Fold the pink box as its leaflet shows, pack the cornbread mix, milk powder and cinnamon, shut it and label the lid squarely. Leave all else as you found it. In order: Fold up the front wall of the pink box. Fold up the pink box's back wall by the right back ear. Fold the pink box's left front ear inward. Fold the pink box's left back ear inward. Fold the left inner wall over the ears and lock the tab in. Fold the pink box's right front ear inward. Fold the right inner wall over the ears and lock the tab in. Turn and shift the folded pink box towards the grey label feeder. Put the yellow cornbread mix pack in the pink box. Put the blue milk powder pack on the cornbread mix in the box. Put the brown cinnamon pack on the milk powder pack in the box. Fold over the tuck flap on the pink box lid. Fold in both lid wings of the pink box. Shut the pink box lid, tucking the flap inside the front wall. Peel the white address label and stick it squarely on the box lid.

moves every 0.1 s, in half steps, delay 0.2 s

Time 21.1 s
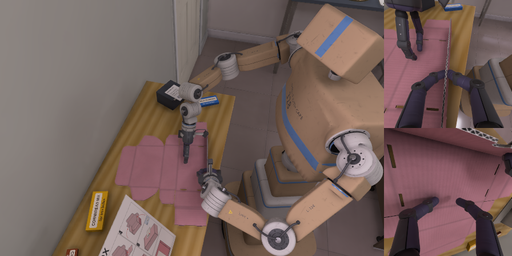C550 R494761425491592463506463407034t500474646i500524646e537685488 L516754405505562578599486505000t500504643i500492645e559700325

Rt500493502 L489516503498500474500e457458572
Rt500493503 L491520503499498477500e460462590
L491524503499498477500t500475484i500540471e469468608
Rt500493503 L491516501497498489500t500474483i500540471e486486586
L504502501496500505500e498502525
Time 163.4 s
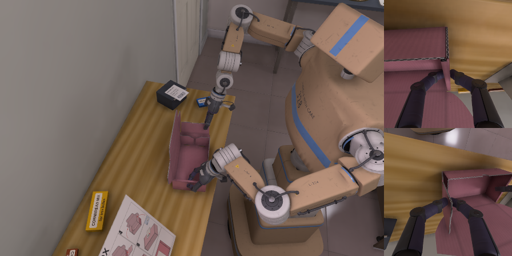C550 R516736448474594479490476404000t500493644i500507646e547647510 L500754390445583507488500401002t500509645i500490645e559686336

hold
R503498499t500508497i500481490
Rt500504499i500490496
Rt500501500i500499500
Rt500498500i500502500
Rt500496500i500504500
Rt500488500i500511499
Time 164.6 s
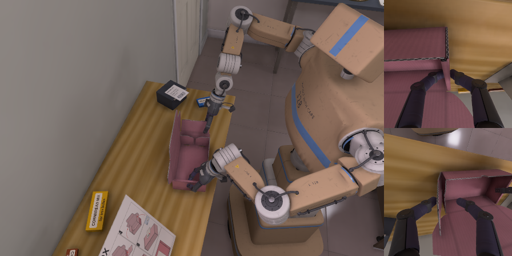C550 R516736448474594479490476404047t500464645i500528647e547647510 L500754390445583506488500401002t500509645i500490645e559686335

Rt500499500
Rt500504501
Rt500506501
Rt500508501
Rt500508501
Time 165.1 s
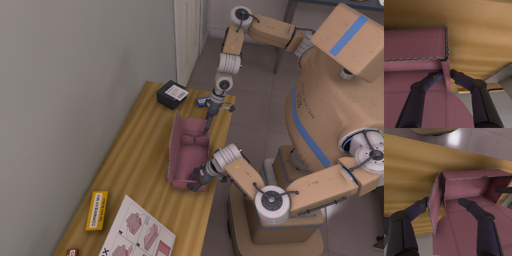C550 R516736448474594479490476404052t500460645i500529647e547647510 L500754390445583506488500401002t500509645i500490645e559686335

Rt500508501
Rt500506500
Rt500505500
R506480506497502501500
R516446520494502504500e518468535
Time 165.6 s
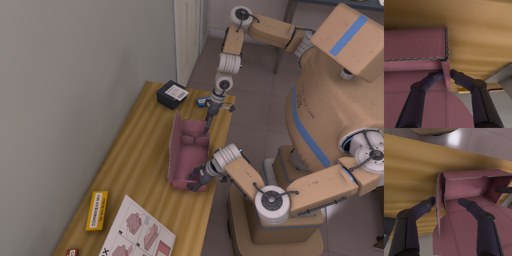C550 R516736448474594479490476404042t500470646i500529647e547647510 L500754390445583506488500401002t500509645i500490645e559686335

R520440542490504511500e530466569
R515460568483508520500
R508488583480510523500t500500499
R503506587480510523500t500499500
R491520584480508523500
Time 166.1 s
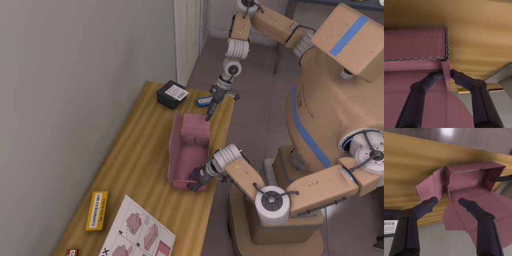C550 R519726461460587470489463408040t500472646i500529647e556645532 L500754390445583506488500401002t500509645i500490645e559686335

R477534577480508521500
R467542569484508518500
R461546567486506516500
R467538554489504513500
R485518527
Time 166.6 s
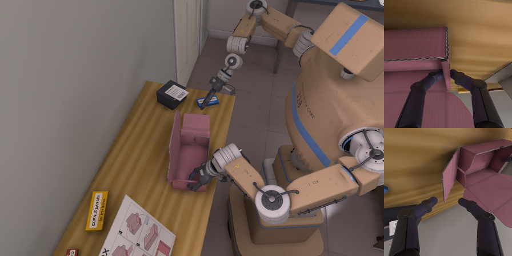C550 R511736482443572460490446416042t500470646i500529647e576663555 L500754390445583506488500401002t500509645i500490645e559686335

hold
hold
hold
hold
R496518505e493504496
R490542511e488514492
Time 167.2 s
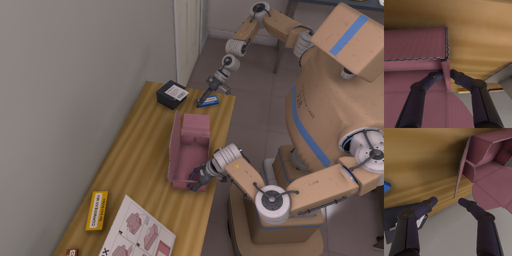C550 R509738485441570459491444418042t500470646i500529647e579666557 L500754390445583506488500401002t500509645i500490645e559686335

R487550513e488520492
R488548511e487524489
R484538492e475518481
R480528470
R476522458
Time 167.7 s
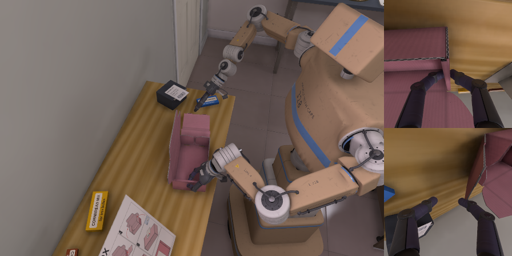C550 R506750488441570459491444418042t500470646i500529647e575670554 L500754390445583506488500401002t500509645i500490645e559686335

R473516455
R479498455496500501500
R483480454491500503500
R487472456487500502500
R490470454487500502500
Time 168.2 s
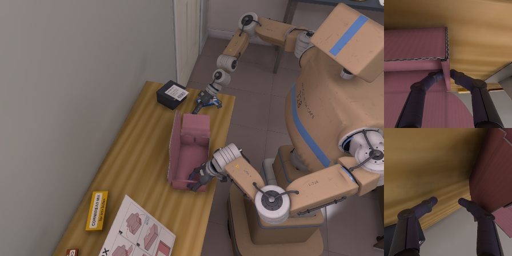C550 R499753477441568457492442419041t500470646i500529647e566674546 L500754390445583506488500401002t500509645i500490645e559686335

R490472453487500502500
R492474449487500500500i500501500
R493480445491500501500e476504471
R495488444493500502500e473506466
R496494448e475506467
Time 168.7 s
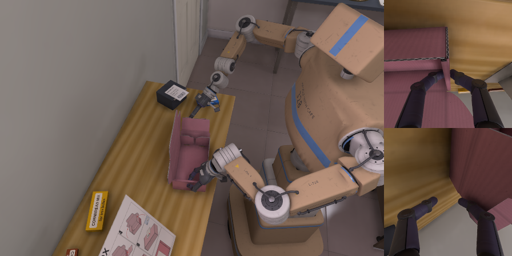C550 R496747464440562449492433427041t500470646i500529647e562675542 L500754390445583506488500401002t500509645i500490645e559686335

R498500455e477508467
R499504460e479508468
R500508462504500499500i500502500
R499514464509500499500i500504501
R501516466513498498500
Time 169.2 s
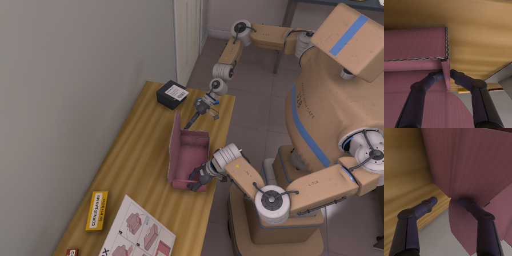C550 R494747452440561448493431428039t500470646i500526646e556676533 L500754390445583506488500401002t500509645i500490645e559686335

R500514475524498497500i500506502
R499510485535500497500i500505501
R499506489541500497500i500503501
R499506491544500495500
R501506492542502495500i500500501e473474411
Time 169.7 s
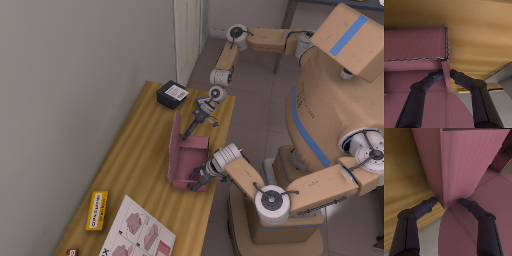C550 R494751446441571461492447415044t500470646i500532647e549673519 L500754390445583506488500401002t500509645i500490645e559686335

R500506494542502495500i500498500e478476402
R499506496541500497500
R499506496539500496500i500497500
R501502498526502498500i500497500 Lt500472483i500543466
R502500501i500496500
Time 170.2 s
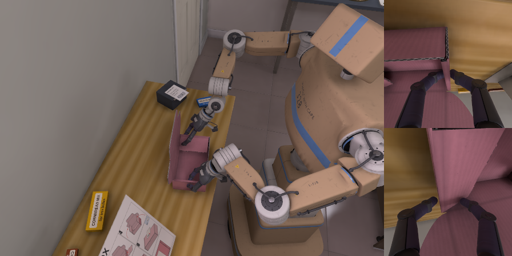C550 R493753445444582490491482402045t500470646i500532647e544668496 L500754390445583506488500401002t500509645i500490645e559686335

Ri500496499
hold
R501500503t500505500i500498499
R501504503504500501500
R502508501505500504500t500505500i500499500
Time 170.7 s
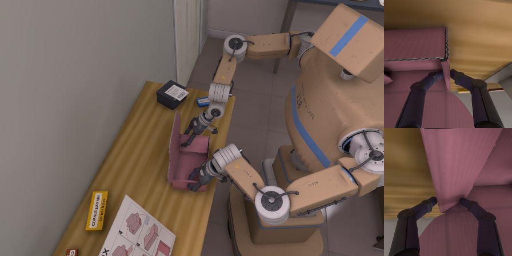C550 R493753444445583496490489401044t500471646i500532647e544668493 L500754390445583506488500401002t500509645i500490645e559686335

R502510501505500504500t500505500
R504510501505500504500t500506498i500491498
R504512499505502504500
R503514499505502504500t500506498i500489498
R504512501507500504500t500506498i500490498
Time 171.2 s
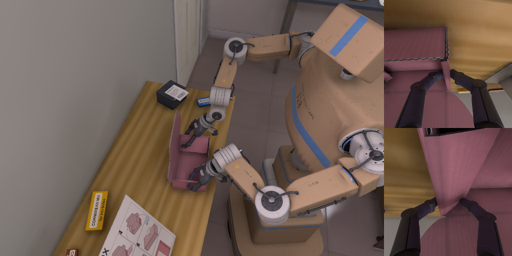C550 R493756445442581501490493401036t500477645i500530646e544670490 L500754390445583506488500401002t500509645i500490645e559686335

R504512501507498504500t500507498i500491498
R503512503509500505500t500508498i500490498
R503512503509500505500t500508498i500490498
R503512503509500505500t500508499i500490498
R503512505507500504500t500509498i500489497
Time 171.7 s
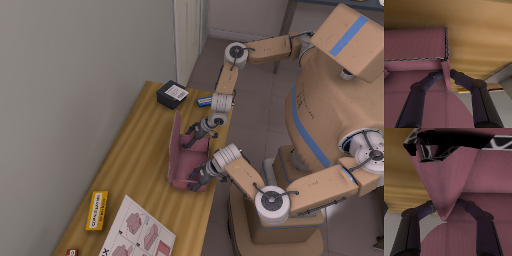C550 R493759446438578507490501401022t500482644i500521645e545673486 L500754390445583506488500401002t500509645i500490645e559686335

R503510503505500504500t500510498i500489497
R503508505t500510497i500487496
R503508505499500497500t500510497i500485496
R503506505496500499500t500511496i500484495
R502504507492500499500i500482494
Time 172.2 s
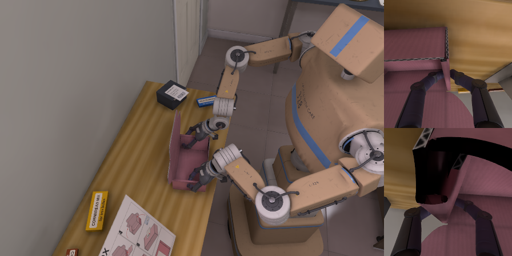C550 R493759447436576509490503401018t500485644i500520644e545674484 L500754390445583507488500401002t500509645i500490645e559686336

R502504507489500501500
R503502505487500500500t500512496i500479493
R503498505487500500500t500513495i500478492
R503498505487500500500t500513495i500476491e497492528
R503496505487500502500t500514494i500473489
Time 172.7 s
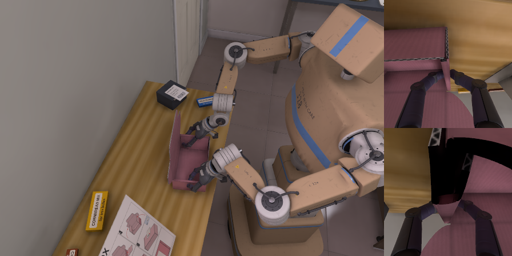C550 R493759448435576502490494401016t500488644i500520645e545673491 L500754390445583507488500401002t500509645i500490645e559686335

R501496503491500501500t500514494i500472488
Rt500515493i500471486
Rt500517492i500472486
Rt500518492i500474487
Ri500477488
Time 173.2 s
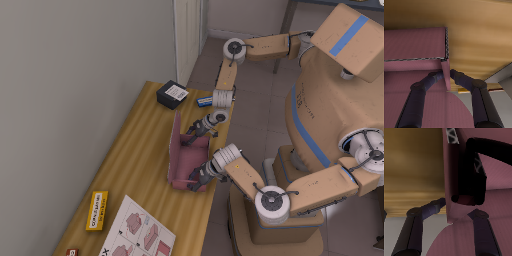C550 R493759448435576498490488401003t500491643i500511643e544672494 L500754390445583506488500401002t500509645i500490645e559686335

R505502497507500504500t500517492i500476487
R506510496516500509500t500513494i500481491
R506514494522500511500t500509496i500484493
R508518494522500511500t500507497i500487495
R508520494515500511500t500506498i500490496
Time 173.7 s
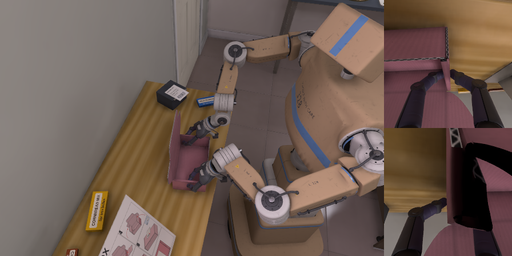C550 R493760448430572505490498401003t500492643i500512644e545675488 L500754390445583506488500401002t500509645i500490645e559686335

R508522496510500509500i500491497
R508524496506500508500t500506498i500492497
R507520498505498510500t500506498i500494498
R509520499504498512500
R507518498503498509500t500506498i500495499
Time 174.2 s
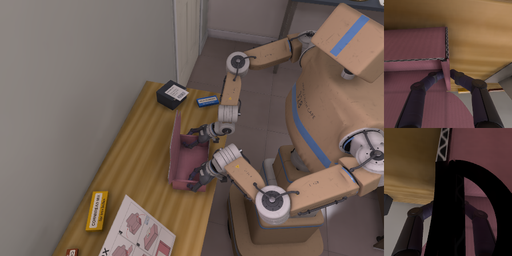C550 R493762448423563512490506401004t500490644i500511643e547680481 L500754390445583506488500401002t500509645i500490645e559686336

R507520498502500507500
hold
Rt500505498i500495499
hold
Rt500504499i500497499
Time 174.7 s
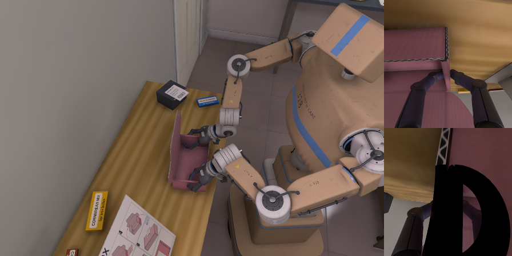C550 R493762448422561512490507401005t500489644i500511643e548681480 L500754390445583506488500401002t500509645i500490645e559686336

Rt500502500i500499500
Rt500499500i500501500
Rt500498500i500503500
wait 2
R506514500503500511500i500499500
hold
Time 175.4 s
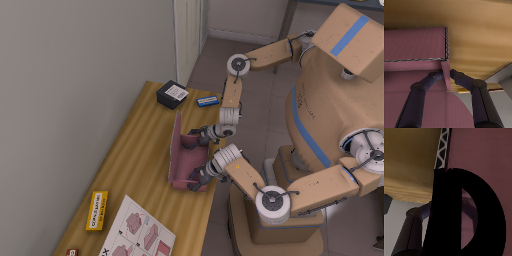C550 R493763447423563511490506401010t500487645i500513643e547681481 L500754390445583506488500401002t500509645i500490645e559686336

R506512502
R506504502503500509500
R506494500502500507500t500501499
R504486499501502504500e501498490
R504478499501502503500e499490491
R511476499497500495500
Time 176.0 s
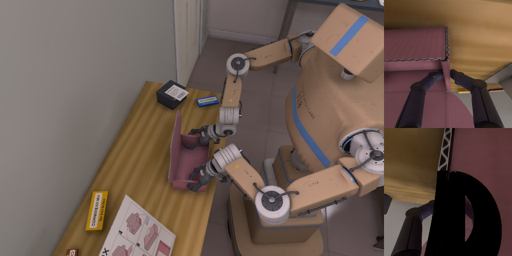C550 R494762448424563511491507401009t500486644i500512643e547680481 L500754390445583506488500401002t500509645i500490645e559686335

R520478498494502485500
R523480499494502481500
R526482498492500480500
R524482497492500480500t500502499
R524482497492502480500t500503499
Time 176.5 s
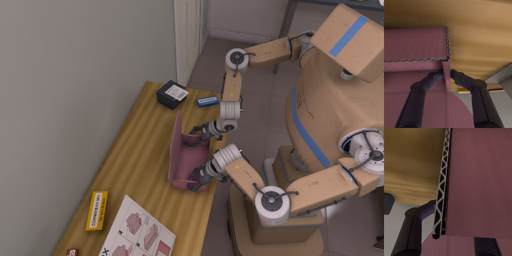C550 R498757447431572509490504401010t500486644i500512643e545675485 L500754390445583507488500401002t500509645i500490645e559686335

R517486499494502485500 Li500542467
hold
R503498499t500504498
hold
Rt500499499i500504501
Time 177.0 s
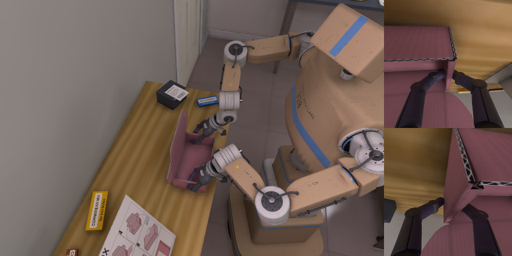C550 R502755447440580506490500401010t500486644i500512643e545672489 L500754390445583507488500401002t500510645i500491644e559686335

R503504499t500493500i500508502
R503512499t500491501i500510503
R500514500t500491501i500508502
R499514502t500495501i500505501
Rt500498501i500503501
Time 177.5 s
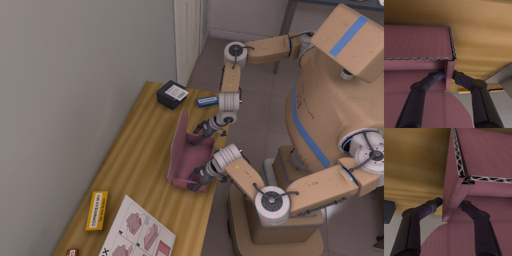C550 R502757446440580506490500401024t500479645i500520645e545673488 L500754390445583507488500401002t500509645i500490644e559686335

hold
R502498501
hold
Lt500471482i500542468
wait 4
R503498503
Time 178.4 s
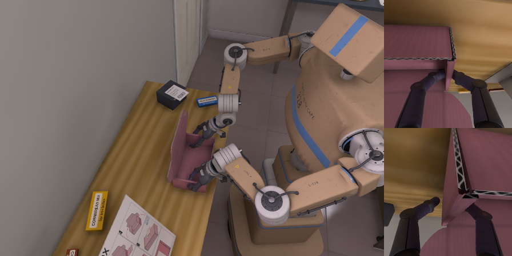C550 R502758447440580506490500401032t500475646i500524647e545674488 L500754390445583507488500401002t500509645i500490644e559686335

hold
hold
hold
R520488498499504496500
R537478495498510493500e501480477
R544472494499514491500e501466466
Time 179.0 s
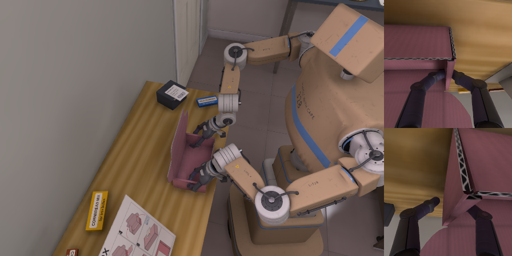C550 R503758447441581506488500401032t500475646i500524647e545674488 L500754390445583507488500401002t500509645i500490644e559686335

R540474494501514492500e500464468
R524484497
hold
R504498501 Li500541469
hold
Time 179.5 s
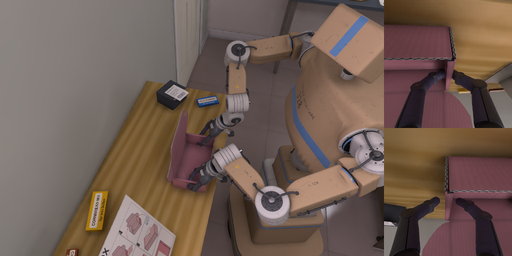C550 R511753446446584511480500402032t500475646i500524647e545668482 L500754390445583507488500401002t500509645i500490644e559686335

hold
R499498502t500504500i500495500
R497498503500498500500e499490502
Rt500504500i500495500
Rt500504500i500495500
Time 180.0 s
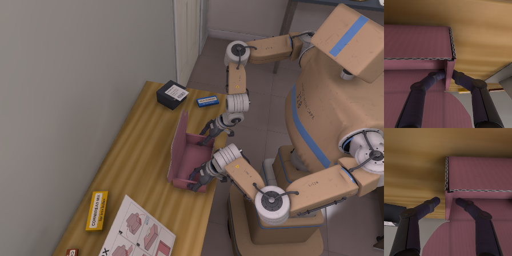C550 R511754446446584511481500402026t500478646i500521647e545667482 L500754390445583507488500401002t500509645i500490644e559686335

Rt500504500i500495500
Rt500504500i500495500
Rt500504500i500495500
Rt500504500i500495500
Rt500504500i500495500
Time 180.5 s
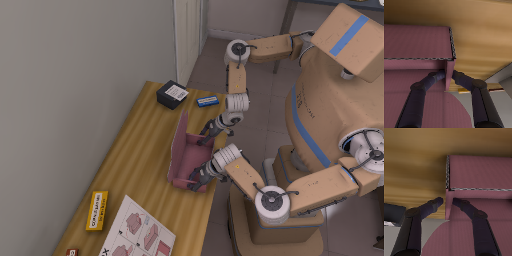C550 R511753446446584510481500402014t500484646i500514647e545667482 L500754390445583507488500401002t500509645i500490644e559686335

Rt500504500i500495500
R502496501t500504500i500499499
Rt500505498i500491496
R502494501t500516492i500473485 L503504499
R502480501t500527483i500459471e498478499 L503488499
R502466501t500529481i500456466e499462496 L504472499
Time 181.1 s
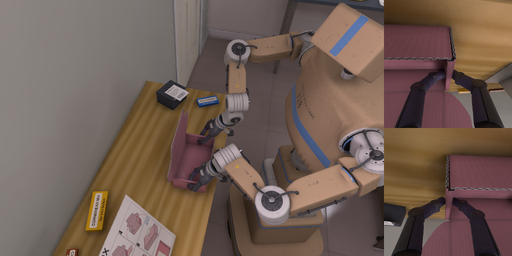C550 R511753446446584510481500402006t500488646i500511647e545666482 L500754390445583507488500401002t500509645i500490644e559686335

R504464501500496500500e500460500 L508460501500496500500
R506470502500492500500i500457467e500464506 L515464501500494500500e491476508
R505480504500488500500e501470511 L524474504500488500500e490476511
R503492505500484500500e498482518 L535486503500484500500e491480522
R503498505501482498500 L542494506500480500500e489480528
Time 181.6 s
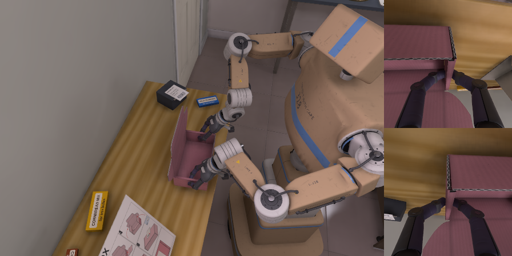C550 R511746446446584508485500401002t500490644i500509646e545656483 L502748389446584505491500400002t500509645i500490644e557681337

R503496503500480500500 L546494507500478500500e486474535
R503496503500480500500e496506539 L546496507500478500500e484456543
R503498503500482500500 L542496506500480500500e485444546
R504498501498488499500 L528496503500486500500e490458530
hold
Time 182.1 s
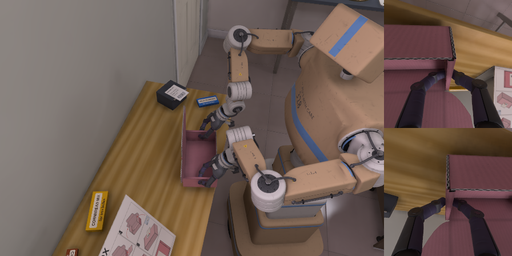C550 R511746447446584499503500400002t500490644i500509646e544656491 L513747390445584495509500400002t500509645i500491644e553672345

hold
hold
Lt500470481i500541470
B502504494
B505510483
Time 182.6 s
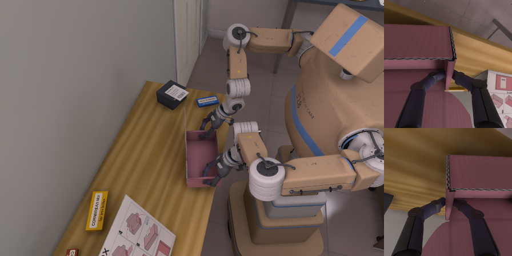C550 R511746447446584496506500400002t500490644i500509646e544655492 L515747390446584493513500401002t500509645i500490644e553670347

B509516472
B514522460
L501498496 B518528450
B520533442
B523538433
